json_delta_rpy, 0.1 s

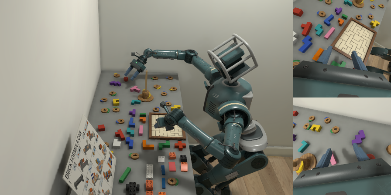R 624 -391 81, 60 44 -67, 59 -81 0, 67. L 418 234 116, 24 -66 -71, -94 -34 0, 62. Base. Camera 525 1710 1135, -1 -87 -50, -100 -1 3

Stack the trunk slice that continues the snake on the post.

{"right": {"position": {"x": 11.1, "y": -13.9, "z": -0.4}, "rotation": {"roll": -0.4, "pitch": -0.1, "yaw": -3.8}}}
